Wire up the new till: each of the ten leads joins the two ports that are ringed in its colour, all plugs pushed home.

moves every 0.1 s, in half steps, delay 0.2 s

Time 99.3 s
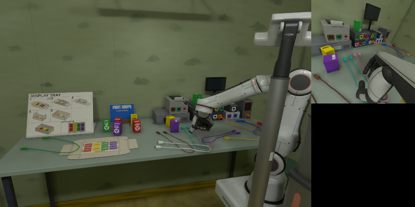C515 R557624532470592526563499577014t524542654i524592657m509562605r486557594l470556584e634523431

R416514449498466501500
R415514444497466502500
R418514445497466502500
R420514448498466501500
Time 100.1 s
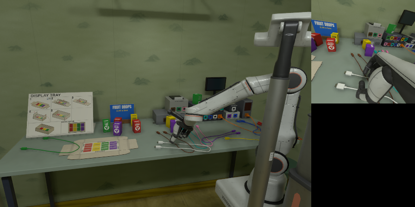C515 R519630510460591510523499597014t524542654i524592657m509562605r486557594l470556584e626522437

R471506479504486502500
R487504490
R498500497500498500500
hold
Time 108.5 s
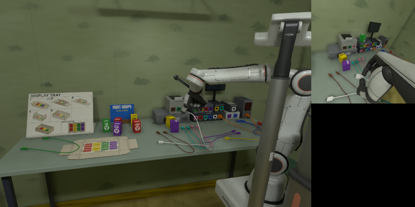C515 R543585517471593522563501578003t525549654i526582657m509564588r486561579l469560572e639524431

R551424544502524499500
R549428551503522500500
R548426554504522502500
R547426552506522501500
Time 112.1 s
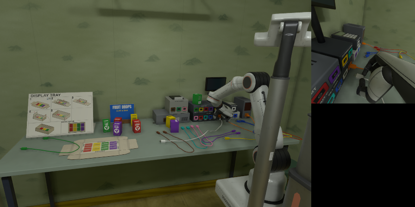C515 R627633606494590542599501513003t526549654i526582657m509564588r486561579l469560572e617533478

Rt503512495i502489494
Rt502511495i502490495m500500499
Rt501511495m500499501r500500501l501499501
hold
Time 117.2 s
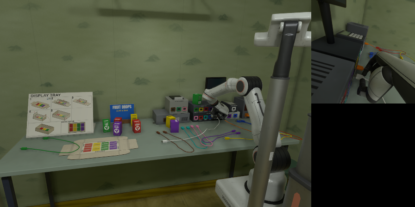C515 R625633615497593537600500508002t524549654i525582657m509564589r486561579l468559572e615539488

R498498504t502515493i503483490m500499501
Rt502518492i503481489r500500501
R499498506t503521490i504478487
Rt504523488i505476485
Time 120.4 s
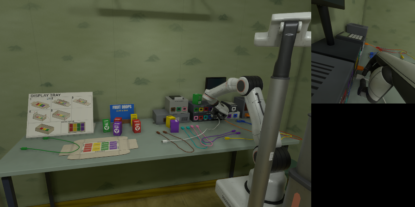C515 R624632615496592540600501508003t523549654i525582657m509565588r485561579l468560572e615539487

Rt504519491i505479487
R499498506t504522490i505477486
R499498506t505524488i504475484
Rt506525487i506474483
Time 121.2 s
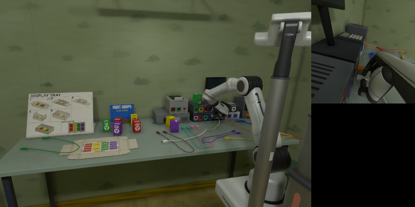C515 R624632615496592540600501508002t521549654i525582657m509564589r485561580l468559572e615539488

hold
R500498497
R501498492
R502498486
R503498485t505522489i505477486m500500499r500501499
R504496489t504518492i504481489m500501497r500501497l500501498
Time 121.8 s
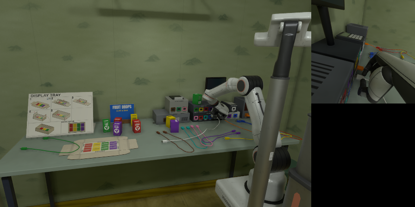C515 R624632615496592540600501508002t522549654i526582657m509564589r485561580l468559572e615538487

R502500493t504513494i503485491
Rt503512495i503487492m500501499r500500499l501500499
Rm500500501l501500501
hold
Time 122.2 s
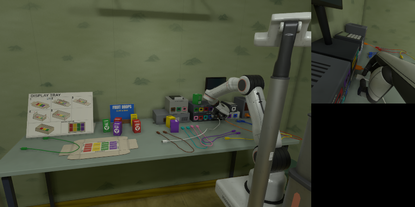C515 R625632613496592540600501508003t523549654i526581657m509565587r485562577l468560570e615537485

hold
R504500502500496500500
R505502506499494498500i502487493m500499501r500500501l501499501
R503502508497496500500
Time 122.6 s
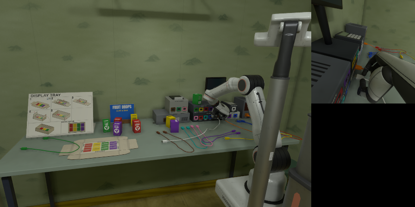C515 R625632613496592540600501509003t523549654i526581657m509565588r486562578l468560571e615537485

R500500507
R499500508
R499498508
R499498506
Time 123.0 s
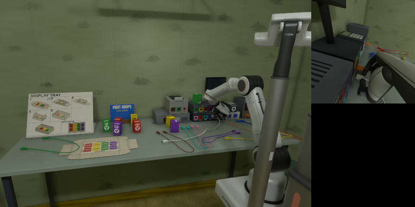C515 R625633615495592538599501511002t523549654i526581657m509564589r486562579l468559572e615538487

Rt503515494i502485492
R498498504t504517492i503482490
Rt505520491i504480488
Rt505522489i504478486
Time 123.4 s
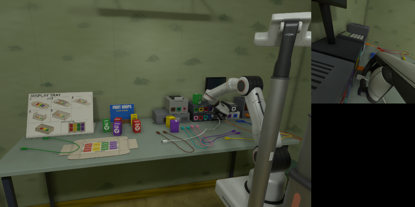C515 R625633615495592539599500511002t522549654i526582657m509564589r486562579l468559572e615539487

R499500506t505524487i504476484
Rt506526486i506474483
hold
Rt506526487
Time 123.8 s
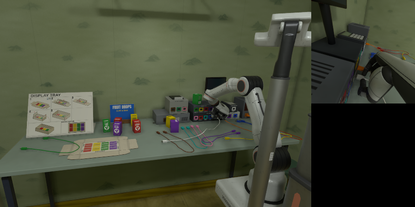C515 R625633616495592539599500511002t522549654i526582657m509564589r486562579l468559572e615539488

R498500504
hold
R499500498
R501500492
R502500486
R503498485t505522489i505478486r500500499
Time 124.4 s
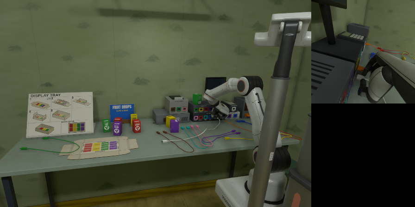C515 R625633616495592539599500511002t522549654i525582657m509564589r486562579l468559572e615539487

R503498488t504518491i504482489m500501498r500501498l500501498
R502498493t503514494i503486492
Rt503512495i502487493l500501499
Rm500500501r499500500l501500501
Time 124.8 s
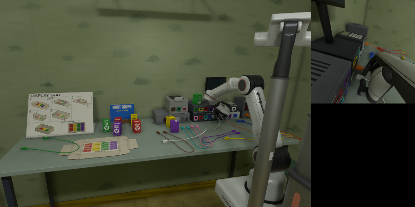C515 R625633613495592539599500511002t523549654i526581657m509564588r486562579l468560571e616537485

hold
Rr500499501
R500498500
R498498501503498500500
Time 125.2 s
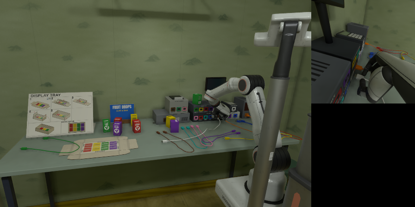C515 R626633613495592538599501511003t524549655i526581657m509565588r485562578l468560571e616537485

R497496502506498501500
R498496504
R499498506
R499500508
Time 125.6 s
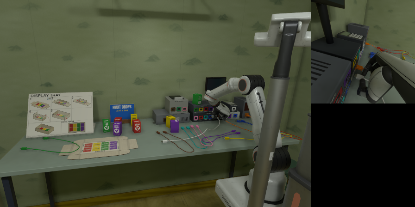C515 R625633614495591540599501512003t524549655i526581657m509565588r486561579l468560571e616537485

R499498508
R499498506
Rt502515493i502485491m500499501l501499501
R500498503t503518492i503483490
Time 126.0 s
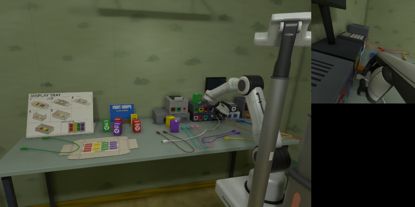C515 R625633615495591541599501512003t524549655i526581657m509565588r486561579l468560571e615538486

Rt504520490i504480488
R500498503t505523488i505478486
Rt504525487i504476485
R500500503500500500500t505526486i504475483
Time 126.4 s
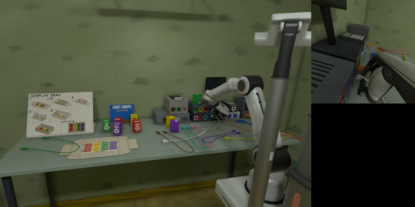C515 R625633616495591541599501512002t523549654i527581657m509564589r486561579l469559572e615538487

hold
hold
hold
R500500503500498503500
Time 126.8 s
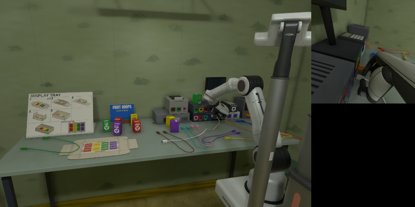C515 R625633616495591541599501511002t523549654i526581657m509564589r486561579l469559572e615538487

R499500506
R500500507
R500502510500498503500
hold
hold
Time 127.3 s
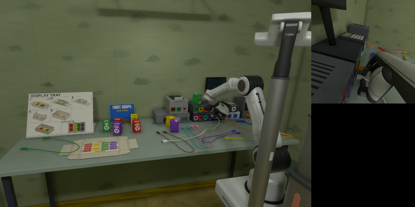C515 R624633616494591541599502511002t523549654i526581657m509564589r486561579l469559572e615538487

hold
hold
hold
R500504510499496498500
R500504510501496494500
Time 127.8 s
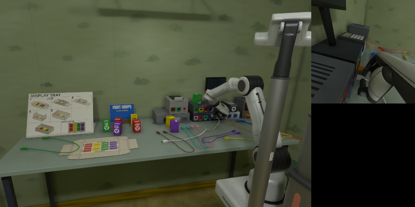C515 R624632616493591541599502511002t522549654i526581657m509564589r486561579l469559572e615538487

R498506511502496486500
R497506510504496479500
R498506507503498485500
R499504508
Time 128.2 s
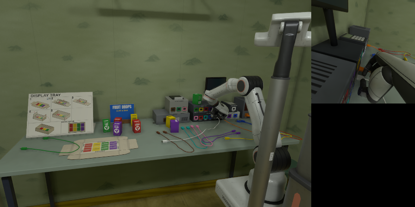C515 R625632617496591542599498512002t522549654i526581657m509564589r486561579l469559572e614539488

hold
hold
R500502503
R502500499499498498500
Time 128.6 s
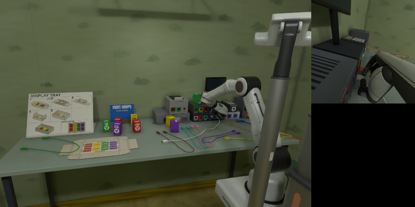C515 R625633618503590543599490513002t522549654i526582657m509564589r486561579l469559572e613540488

R502500496
hold
R500502500
R499502506
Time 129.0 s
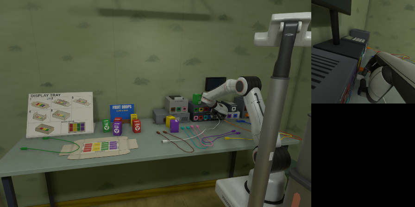C515 R625633617503590543599490514002t522549654i526582658m509564589r486561579l469559572e613539488

R498502511
R498500514502502499500
R497500515
hold
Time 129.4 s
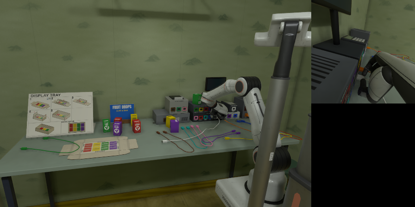C515 R625633618503590543599490513002t522549654i526582657m509564589r486561579l469559572e613540488

hold
R498502511499494496500t505519491i504480488
R498504511t502507498i501493497
R498504511499496498500t500499500i501500500
R498504511499496498500i500501500
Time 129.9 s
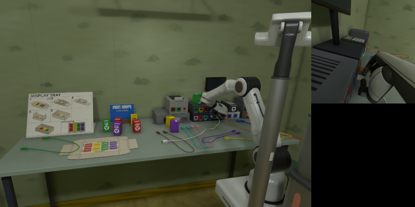C515 R625633618504590543599489513002t521550654i525582657m509564589r486561579l469559572e613540489

R500500507t501498500i500502500
R500496500t501498500i500503500
R502486496t501494500i499507500m500499503r500499502l500499502
R504472492t503494500i499508499m500499508
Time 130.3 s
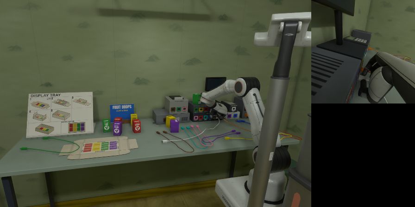C515 R624633620504590543598488515005t520548654i526583657m509564589r486561579l469559572e613541490

R506462478499500506500t503497501i499504500m500497510r500497508l500499506
R508462464497498510500t503501501m500499510r500498505l502496506
R510468457498498511500i500499500m500500508r500498509l502498508
R512476456498498511500r500499507
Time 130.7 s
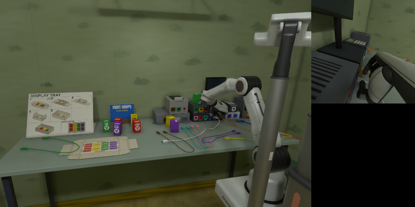C515 R625628618503591542598490515013t523542654i525591657m509562596r486560582l468558575e614538486

R509486468497498510500m500500503r500499506l500501504
R507492482498498507500i500499500l500500503
R502498493r500500502
Rm500501501
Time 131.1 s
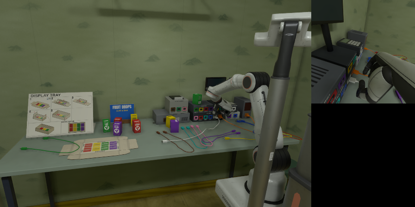C515 R626623609495591542599498517011t524544655i525590657m509562604r486557592l470556583e617532477

hold
hold
R516500498500494500500t500498500i500501500
R533504497501484502500
R550504500501476502500t500499500
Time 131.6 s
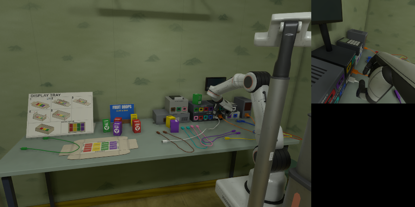C515 R627623609494591541598499517010t524544655i525589657m509562605r486557594l469555585e618532476

R560504500501470502500
R567504499500466500500
R569502498500466500500
R567502499500466500500
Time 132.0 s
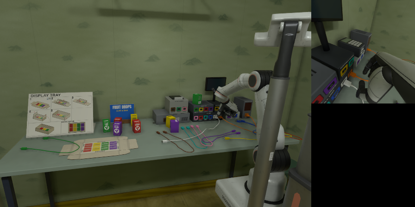C515 R635624609486591539594500533013t524542655i525590657m509562605r486557594l469555585e623530472

R567500499500468500500
R560498500501472502500
R550498500503476500500
R544498499502478499500
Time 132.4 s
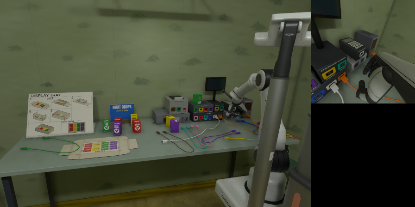C515 R649626609476591533583501556012t524543655i525590657m509562605r486557594l469555585e629529470

R543498500502480499500
R543496500502480499500
R543498500500478500500
R543504500503478500500
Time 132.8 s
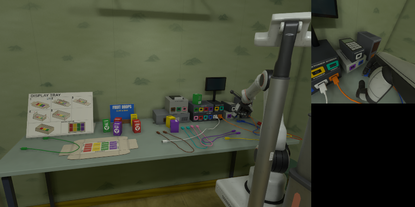C515 R658626609470591529572501570012t524543655i525590657m509562605r486557594l469555585e634529471

R544510499504478499500
R544514499503478498500
R540518500505478496500
R533520500506482498500
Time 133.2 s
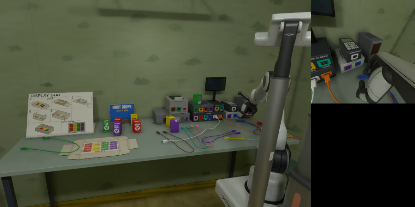C515 R666626609467591525561500579012t524543655i525590657m509562605r486557594l469555585e640532474

R526516498506486498500
R516510498504490499500
R509504498
hold
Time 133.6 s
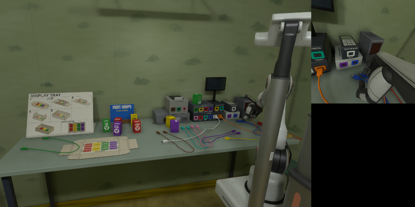C515 R675631610464591523547496588012t524543655i525590657m509562605r486557594l469555585e645535478

hold
hold
hold
R498498497
hold
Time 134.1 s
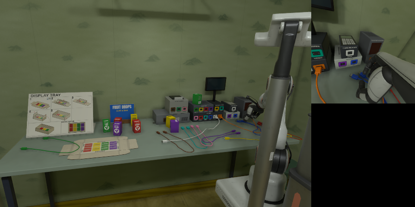C515 R676632610464590523546496589012t524543655i525590657m509562605r486557594l469555585e646535478

hold
R484502512500502500500
R469508526502504499500
R461516532500506497500
R468520527
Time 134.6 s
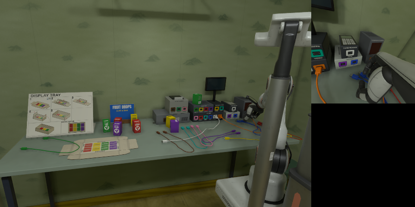C515 R675632611464590523546496589012t524543655i525590657m509562605r486557594l469555585e646536479

R479524516500504500500
R492526506
R499516498
hold
